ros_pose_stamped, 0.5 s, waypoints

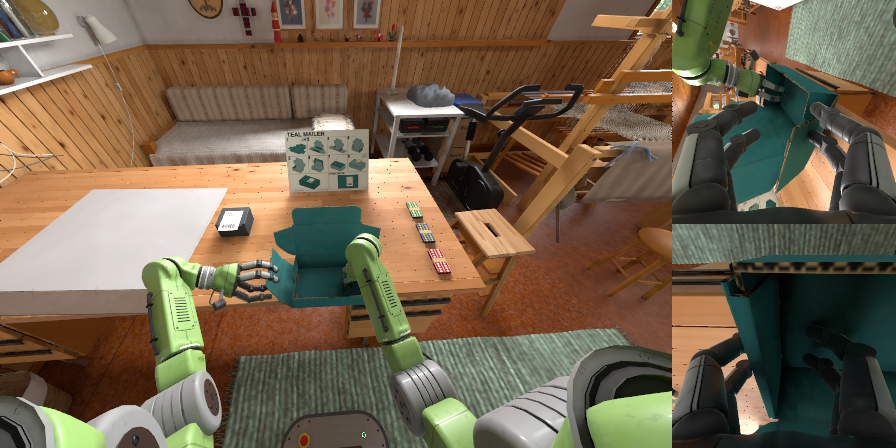R 527 -117 880, 27 -6 -96, 0 100 -7, 46, tips 19 -31 147, 18 31 146, -18 31 146, -18 -31 146. L 460 160 996, 9 -90 -42, -15 41 -90, 58, tips 18 37 147, 18 -37 147, -18 -37 146, -18 37 146. Base. Head -4 45. Camera 109 -5 1575, 71 -5 -71, -7 -100 0
right_pose: {position: {x: 0.5273, y: -0.1172, z: 0.8803}, orientation: {x: -0.006, y: 0.990, z: -0.034, w: 0.138}}
right_gripper: {position: 0.0463}
right_thumb: {thumb_x: 0.0185, thumb_y: -0.0310, thumb_z: 0.1466}
right_index: {index_x: 0.0184, index_y: 0.0313, index_z: 0.1464}
right_middle: {middle_x: -0.0184, middle_y: 0.0305, middle_z: 0.1461}
right_ring: {ring_x: -0.0184, ring_y: -0.0307, ring_z: 0.1464}
left_pose: {position: {x: 0.4599, y: 0.1598, z: 0.9956}, orientation: {x: 0.086, y: -0.839, z: 0.537, w: 0.003}}
left_gripper: {position: 0.0578}
left_thumb: {thumb_x: 0.0184, thumb_y: 0.0367, thumb_z: 0.1468}
left_index: {index_x: 0.0184, index_y: -0.0371, index_z: 0.1469}
left_middle: {middle_x: -0.0184, middle_y: -0.0365, middle_z: 0.1464}
left_ring: {ring_x: -0.0184, ring_y: 0.0373, ring_z: 0.1465}
base: {forward: 0.0000, left: 0.0000, turn_left: 0.000}
head: {pan: -0.069, tilt: 0.785}

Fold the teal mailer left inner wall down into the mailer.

right_pose: {position: {x: 0.5266, y: -0.1162, z: 0.8680}, orientation: {x: -0.005, y: 0.989, z: -0.043, w: 0.138}}
right_gripper: {position: 0.0709}
right_thumb: {thumb_x: 0.0185, thumb_y: -0.0318, thumb_z: 0.1462}
right_index: {index_x: 0.0184, index_y: 0.0561, index_z: 0.1484}
right_middle: {middle_x: -0.0184, middle_y: 0.0304, middle_z: 0.1462}
right_ring: {ring_x: -0.0184, ring_y: -0.0314, ring_z: 0.1461}
left_pose: {position: {x: 0.4763, y: 0.1228, z: 1.0047}, orientation: {x: 0.197, y: -0.713, z: 0.654, w: 0.157}}
left_gripper: {position: 0.0579}
left_thumb: {thumb_x: 0.0184, thumb_y: 0.0368, thumb_z: 0.1468}
left_index: {index_x: 0.0184, index_y: -0.0371, index_z: 0.1470}
left_middle: {middle_x: -0.0184, middle_y: -0.0368, middle_z: 0.1464}
left_ring: {ring_x: -0.0184, ring_y: 0.0336, ring_z: 0.1465}
base: {forward: 0.0000, left: -0.0002, turn_left: 0.000}
